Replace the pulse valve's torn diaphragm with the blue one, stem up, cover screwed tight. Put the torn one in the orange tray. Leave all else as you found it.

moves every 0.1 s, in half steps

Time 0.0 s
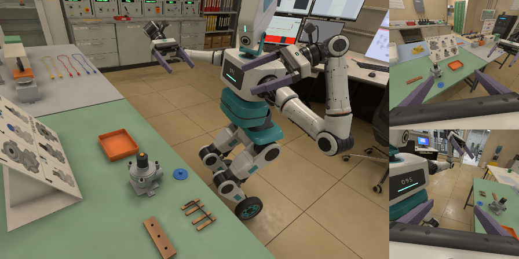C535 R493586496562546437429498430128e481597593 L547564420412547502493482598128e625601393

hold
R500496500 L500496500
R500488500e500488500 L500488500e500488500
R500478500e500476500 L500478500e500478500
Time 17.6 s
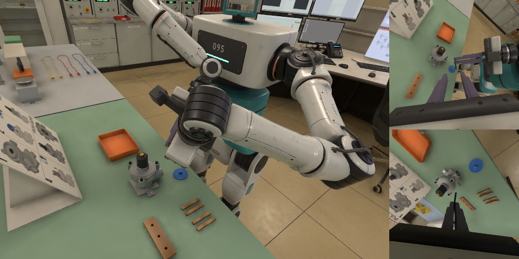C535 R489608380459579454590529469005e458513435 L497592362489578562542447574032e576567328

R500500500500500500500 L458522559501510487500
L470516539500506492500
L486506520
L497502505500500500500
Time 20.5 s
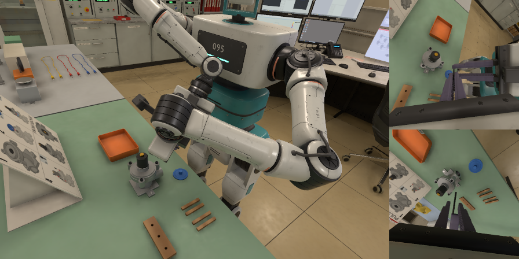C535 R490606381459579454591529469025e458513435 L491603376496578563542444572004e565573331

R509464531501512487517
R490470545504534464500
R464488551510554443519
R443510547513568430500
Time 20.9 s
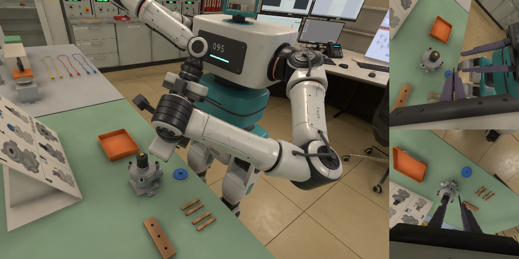C535 R485601390475591468582503443044e446512447 L491603376496578563542445572004e565573331

R433522541514574425519 L492498502497510507500
R432524537512576426500 L483496506492526518500
R430520536511578428500 L471492508482546531500
R428518534509580430500e456568626 L459490511475564542500
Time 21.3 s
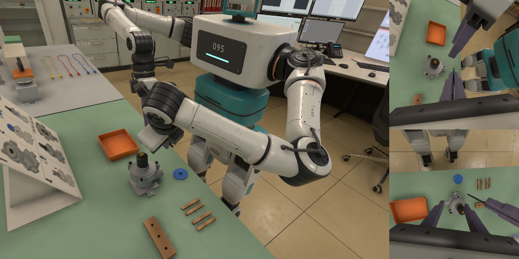C535 R470606399516597480529476407063e426529474 L486602377497583556569461561004e560572332

R425516533507580431518e473562627 L452488513474578549500e443466509
R421514532506582433500 L450486513473584547500e443450509
R415514533507584437509 L449484511471588543500
R411514532504584442500 L450484513472590539500e437450522
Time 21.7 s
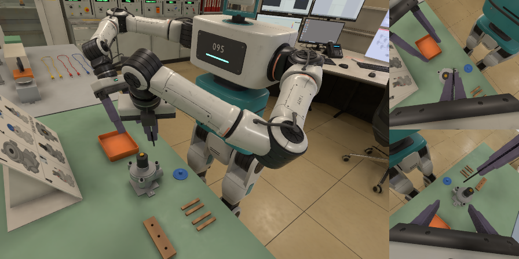C535 R452609406545582464457484411090e423542502 L475599380499592538600498507004e546563335

R418512528501574451510 L450484513473592535500e438444526
R437508522502554463500 L449484511472594531500
R462504513501532477500 L451484511473596524500e441446538
R485502505500512492500 L449484511474596520500e444440541
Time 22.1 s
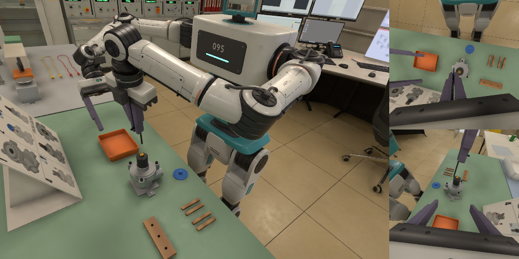C535 R440611410548570448426500432100e426548516 L464595383500598519578512438004e533551342

L449486511475596516500
L451490511474598510500
L459508509479580507500
L475540506486548503500
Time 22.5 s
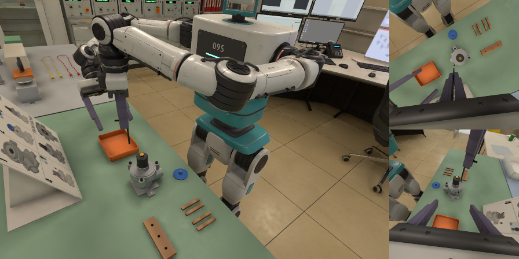C535 R440611410548570448426500432100e426548517 L454595385501600502524502403004e522543353

L490556502494522501500
L496552501498508502500
L500534500
L500514502
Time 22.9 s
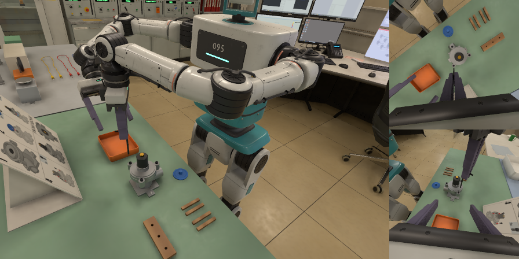C535 R440611410548571448427500432100e426548517 L454605385500600500518500402004e521548354

hold
L500500500
hold
L502506500500492500500
L502518500500474500500
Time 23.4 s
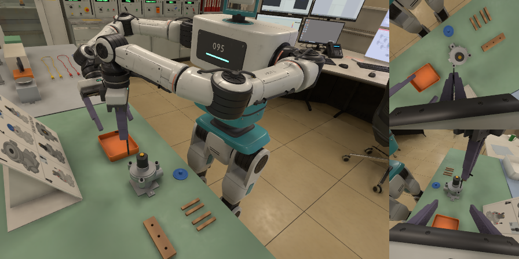C535 R440611410548571448427500432100e426548517 L454606385500600500521500402004e521548353

L502528498500460500500
L503532497500452500500
L503530497502456500500
L502524498502470500500
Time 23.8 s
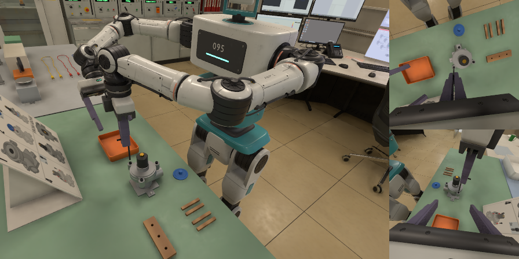C535 R440611410548571448427500432100e426548517 L454612385500600500551500414004e522552353

L500518498500484500500
L500516500
L502510500500498500500
L500504500
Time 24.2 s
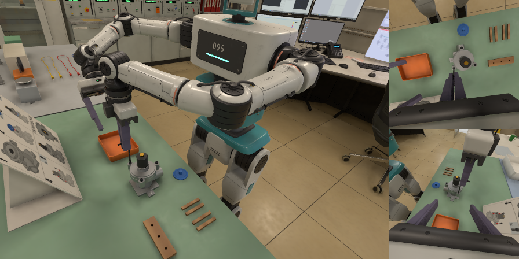C535 R440611410548571448427500432100e426548517 L454615384500600500557500418004e522554353

L500502500
hold
hold
L502502498500456500500
L505502497500410500500
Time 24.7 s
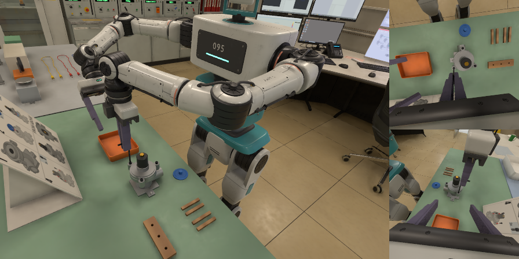C535 R440611410548571448427500432100e426548517 L454615384500600500568500427004e522554352

L505502497500392500500
L506502499500392498500
L506502499500392498500
L508502500500392500500e503516497
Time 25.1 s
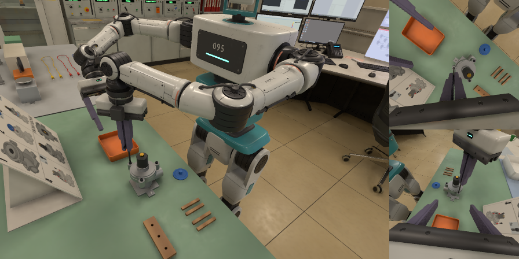C535 R440611410548571448427500432100e426548517 L456615384500600500600500500004e523555352

L509502502500392500500
L507502503500390500500
L505502503500390500500
L505502505502392500500
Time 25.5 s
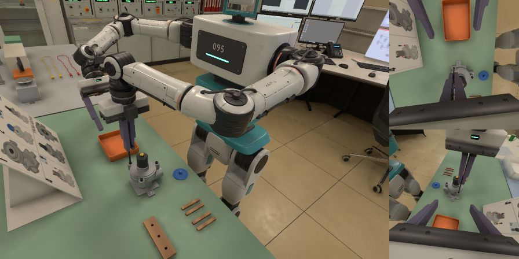C535 R440611410548571448427500432100e426548517 L457615384500600500568500574004e524557351

L503502505502392500500
L501502506500392498500
L502502508500392498500
L499502506500392500500
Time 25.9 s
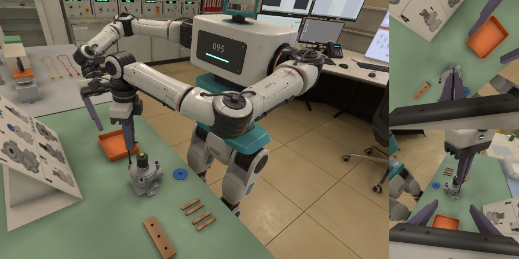C535 R440611410548571448427500432100e426548517 L458615386500600500492500600004e524559352

L499502506500392500500e496518509
L497502507500392500500e495508507
L495502505500392498500e495494505
L495502503502392498500
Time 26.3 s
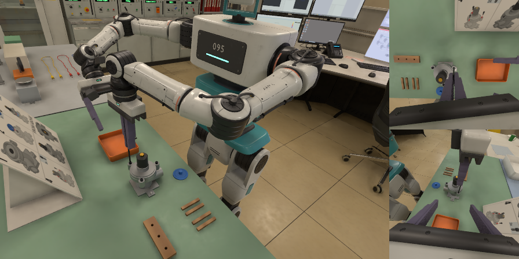C535 R440611410548571448427500432100e426548517 L457615387500600500421500562004e523560353

L495502503500392500500
L494502501500392500500
L494502501500392500500
L494502499500392500500
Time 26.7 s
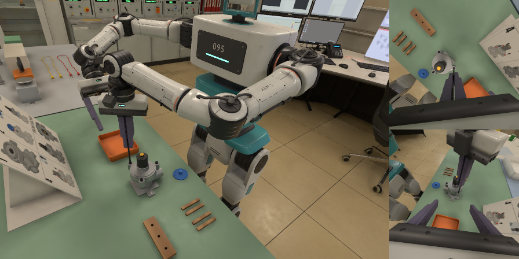C535 R440611410548571448427500432100e426548517 L455615387500600500401500484004e522562355

L493502497500392498500
L495502497502400500500
L498496498500438500500
L500492500500486500500
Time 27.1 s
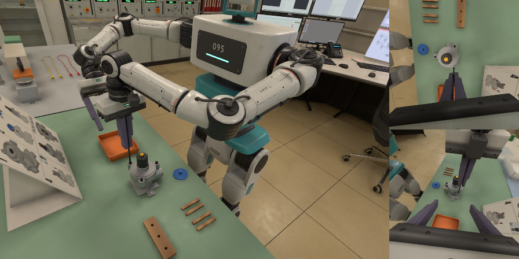C535 R440611410548571448427500432100e426548517 L454615387500600500433500426004e521564356

L502490502500546500500
L505494503500594500500
L507500503500614500500
L507500503500616500500
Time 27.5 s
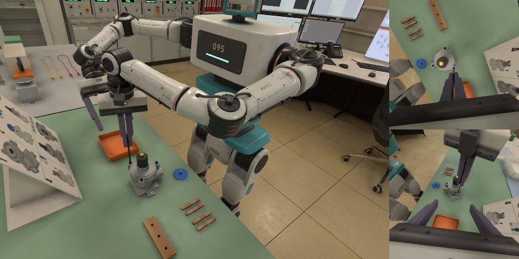C535 R440611410548571448427500432100e426548517 L455614387500600500403500474004e522561355

L506500501500616500500
L506498499500616500500
L507500496500616500500
L507500494502616500500
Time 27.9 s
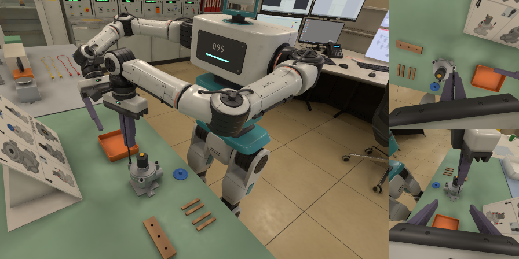C535 R440611410548570448427500432100e426548517 L457614387500600500419500559004e523558353

L505500493502616500500
L503500493500618502500
L501500494500618502500e503498495
L501500494500616500500
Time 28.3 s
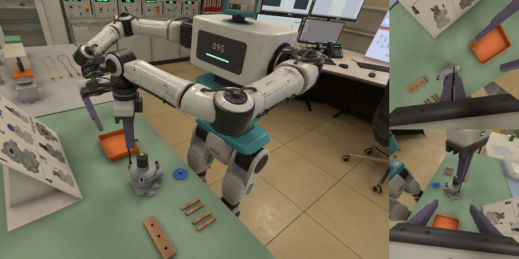C535 R440611410548571448427500432100e426548517 L458614386500600500495500600004e524557351

L498500492500616500500
L496500493500618500500
L495500495500618500500
L495500495500616500500
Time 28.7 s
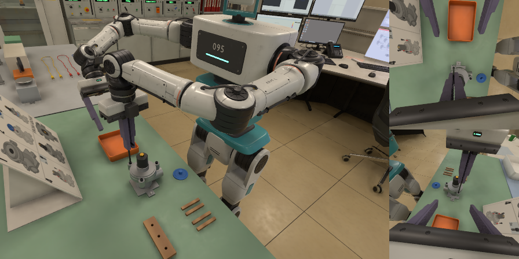C535 R440611410548571448427500432100e426548517 L457614384500600500575500566004e524554351

L493500497500616500500
L494498499500618500500
L494500499500618500500
L492500502500616500500
